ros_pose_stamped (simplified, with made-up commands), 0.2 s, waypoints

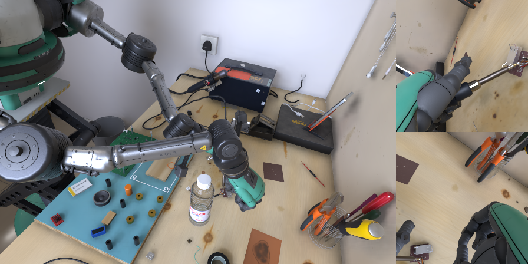R 689 -149 65, -22 19 -96, 96 -14 -25, 0, tips 17 40 106, 19 51 107, 7 44 69, -10 41 61, -22 40 55. L 654 0 36, 17 50 -85, -98 6 -17, 0, tips 66 -95 79, 22 -46 76, 5 -43 70, -12 -40 63, -29 -44 58. Base. Camera 618 -517 558, -9 76 -64, 98 18 7
right_pose: {position: {x: 0.6889, y: -0.1485, z: 0.0645}, orientation: {x: -0.756, y: -0.638, z: 0.024, w: 0.148}}
right_gripper: {position: 0.0000}
right_thumb: {thumb_x: 0.0172, thumb_y: 0.0395, thumb_z: 0.1056}
right_index: {index_x: 0.0195, index_y: 0.0512, index_z: 0.1073}
right_middle: {middle_x: 0.0066, middle_y: 0.0441, middle_z: 0.0685}
right_ring: {ring_x: -0.0103, ring_y: 0.0410, ring_z: 0.0611}
right_little: {little_x: -0.0217, little_y: 0.0403, little_z: 0.0553}
left_pose: {position: {x: 0.6542, y: -0.0001, z: 0.0361}, orientation: {x: -0.676, y: 0.683, z: 0.122, w: 0.247}}
left_gripper: {position: 0.0000}
left_thumb: {thumb_x: 0.0659, thumb_y: -0.0953, thumb_z: 0.0787}
left_index: {index_x: 0.0220, index_y: -0.0463, index_z: 0.0756}
left_middle: {middle_x: 0.0050, middle_y: -0.0428, middle_z: 0.0699}
left_ring: {ring_x: -0.0118, ring_y: -0.0399, ring_z: 0.0629}
left_little: {little_x: -0.0289, little_y: -0.0440, little_z: 0.0578}
base: {forward: 0.0000, left: 0.0000, turn_left: 0.000}

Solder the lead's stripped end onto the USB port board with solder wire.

right_pose: {position: {x: 0.6889, y: -0.1481, z: 0.0639}, orientation: {x: -0.751, y: -0.642, z: 0.023, w: 0.149}}
right_thumb: {thumb_x: 0.0177, thumb_y: 0.0419, thumb_z: 0.1051}
right_index: {index_x: 0.0198, index_y: 0.0488, index_z: 0.1065}
right_middle: {middle_x: 0.0065, middle_y: 0.0433, middle_z: 0.0685}
right_ring: {ring_x: -0.0105, ring_y: 0.0413, ring_z: 0.0609}
right_little: {little_x: -0.0213, little_y: 0.0403, little_z: 0.0553}
left_pose: {position: {x: 0.6543, y: -0.0008, z: 0.0339}, orientation: {x: -0.676, y: 0.683, z: 0.123, w: 0.247}}
left_thumb: {thumb_x: 0.0644, thumb_y: -0.0952, thumb_z: 0.0801}
left_index: {index_x: 0.0228, index_y: -0.0468, index_z: 0.0715}
left_middle: {middle_x: 0.0046, middle_y: -0.0447, middle_z: 0.0660}
left_ring: {ring_x: -0.0119, ring_y: -0.0416, ring_z: 0.0593}
left_little: {little_x: -0.0290, little_y: -0.0444, little_z: 0.0565}
base: {forward: -0.0001, left: 0.0000, turn_left: 0.000}
